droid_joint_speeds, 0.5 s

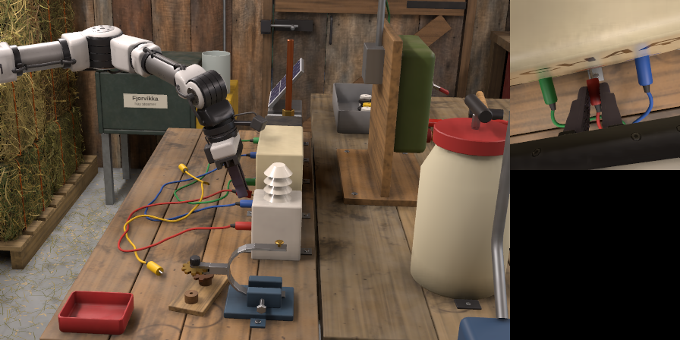R joints -38 95 96 88 -80 -72 -51, 874 -60 55, 32 -1 -95, -4 -100 0, 14. Torso joints 675. Camera 917 -1413 605, -1 94 -35, 100 2 1

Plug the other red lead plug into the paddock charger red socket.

[0.01, -0.01, 0.00, 0.00, 0.01, 0.00, -0.01, 1.00, 0.000]
